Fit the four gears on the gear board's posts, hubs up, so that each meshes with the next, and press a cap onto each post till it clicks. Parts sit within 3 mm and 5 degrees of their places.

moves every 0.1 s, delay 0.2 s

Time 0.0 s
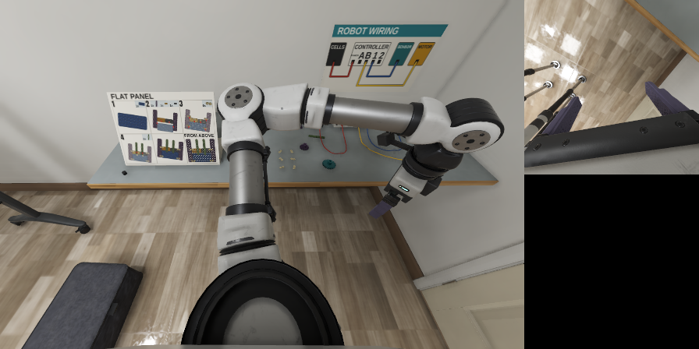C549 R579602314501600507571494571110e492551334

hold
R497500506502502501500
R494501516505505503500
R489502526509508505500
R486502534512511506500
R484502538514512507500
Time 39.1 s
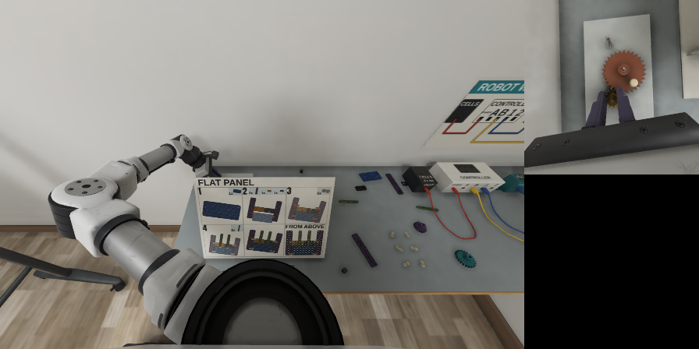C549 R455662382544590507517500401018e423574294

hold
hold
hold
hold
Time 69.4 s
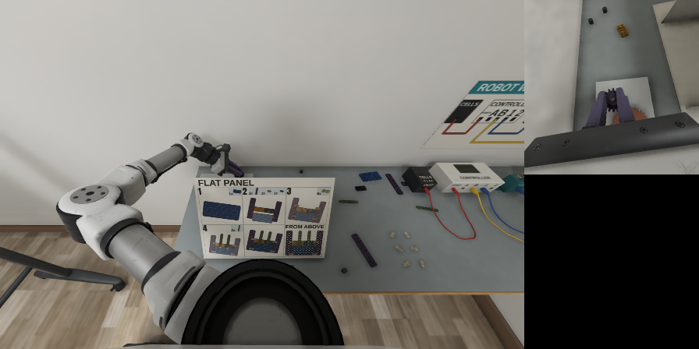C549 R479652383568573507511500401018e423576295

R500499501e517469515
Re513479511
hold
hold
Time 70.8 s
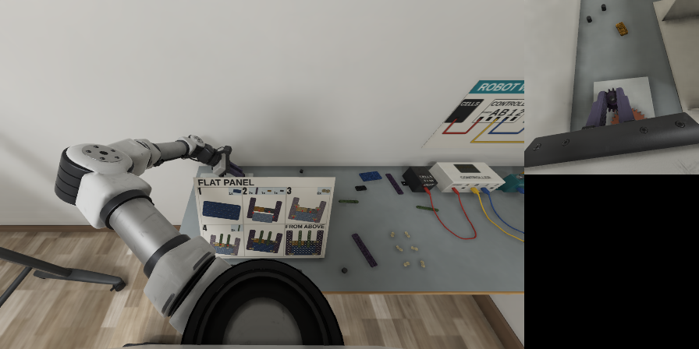C549 R480655382567574508512500401018e429562302

R500508500
R500505500
hold
hold
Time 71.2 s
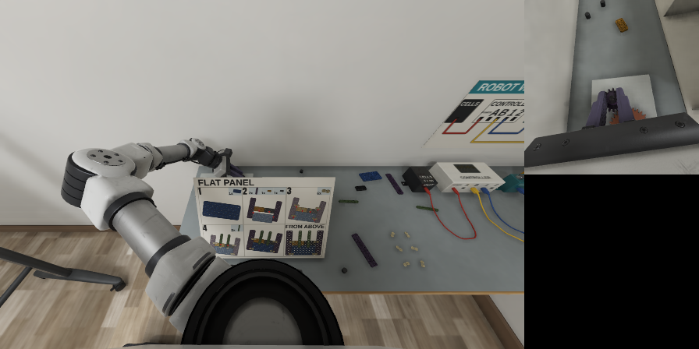C549 R480658382567574507512500401018e429564303

R500500500
hold
R500501500
R500502500
R500504500
R500506500
R500508500
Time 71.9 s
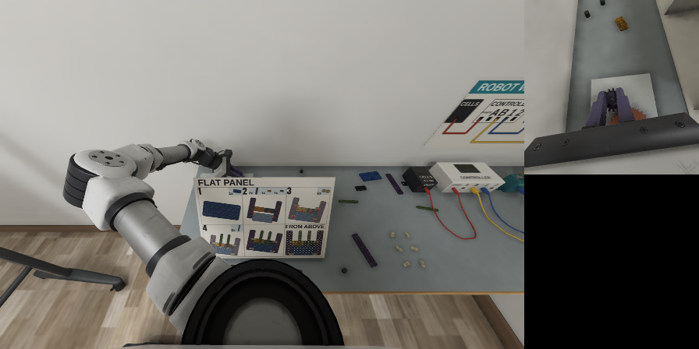C549 R480659382567574507512500401018e429565303

R500508500
R500506500
hold
hold
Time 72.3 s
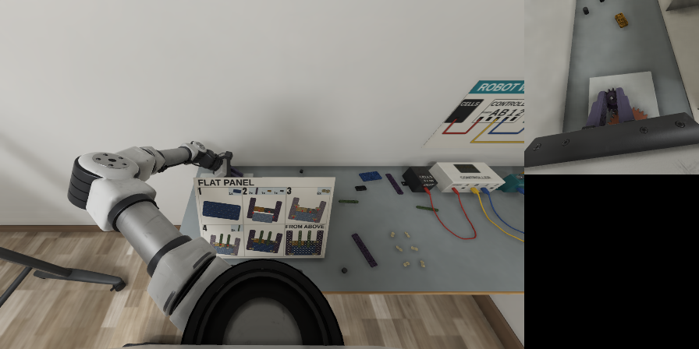C549 R480662382567574507512499401018e429567303

hold
R499503500
R500505500500500500510
R500505500
hold
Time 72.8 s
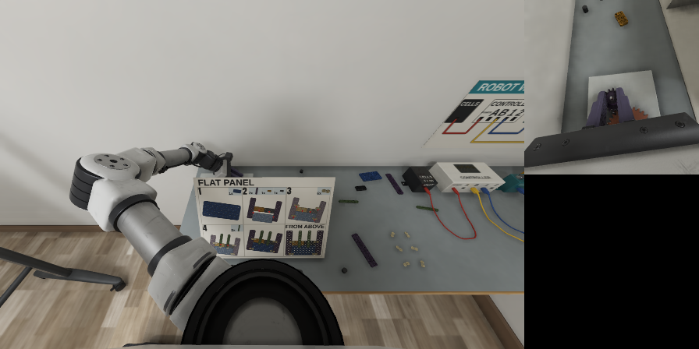C549 R480662382567574508512500401018e429568303

hold
hold
hold
hold
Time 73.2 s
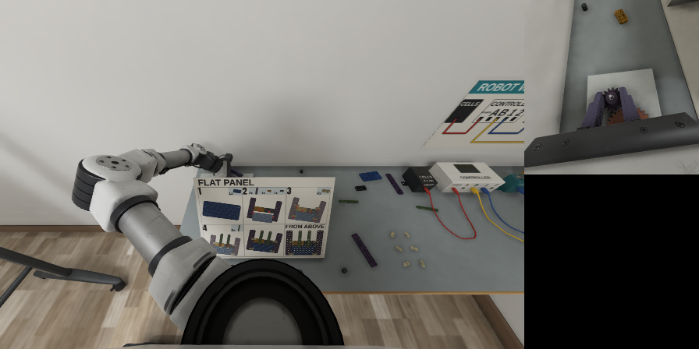C549 R480664382567574507512500401028e429569303

hold
R500487500500500500515
R502474500
R515470501500499501500
R530478502500498503500
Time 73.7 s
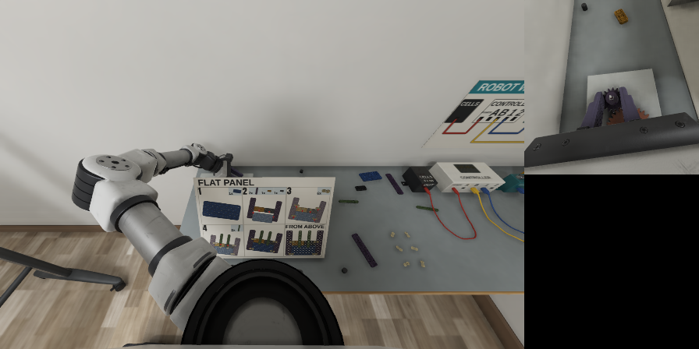C549 R480662382567574507512499401028e429568303

R545490504499497504500e513482511
R552499504499496505500e517487516
R557504504499496504500e520492520
R557504504499496505500e525490523
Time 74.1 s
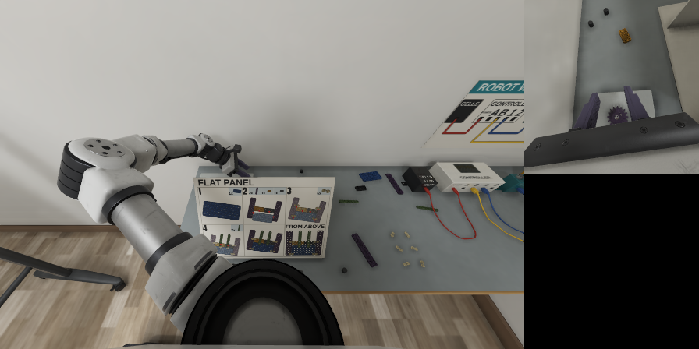C549 R490653383564576509514500401043e432559304

R557504505499496505500e528491524
R556504505499496505500e532491525
R556505504499496505500e533495525
R556504504499496505500e534497524
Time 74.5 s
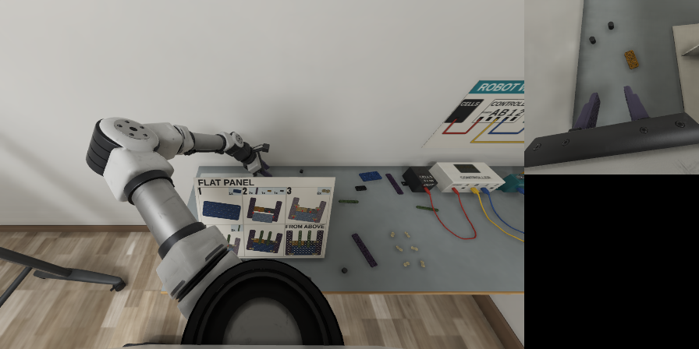C549 R513655384558580511520499402043e442555313

R557504504500496505500e537499524
R556504504500496505500e540499523
R556504504499496505500e542501522
R554504504499496504500e542504520
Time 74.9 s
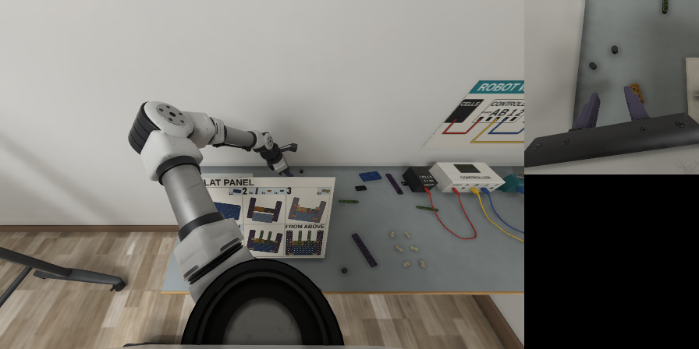C549 R536657386552584513525500403043e456554323

R546508504499497504500e535512517
R535514504500498503500e528514513
R521519504
R512520503
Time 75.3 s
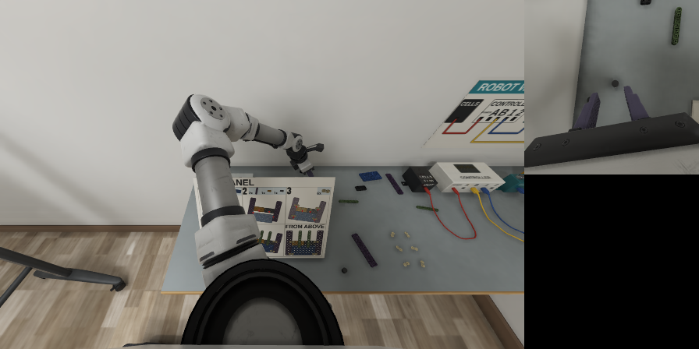C549 R557659387546588514529500404043e472556331

R504513501
R501505500
hold
hold
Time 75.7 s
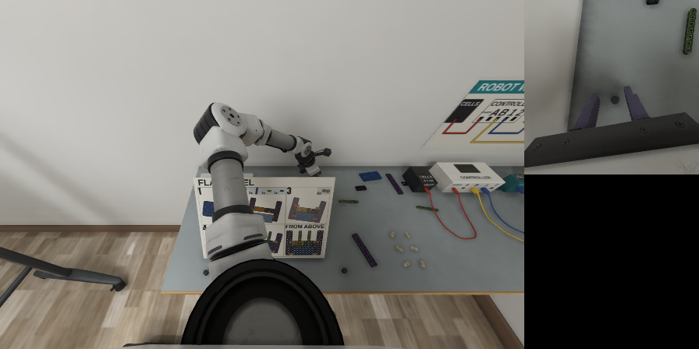C549 R564666388545588515530501405043e478561334

R499506499
R498511498500500500460
R498511498500500500460
R499507499500500500460
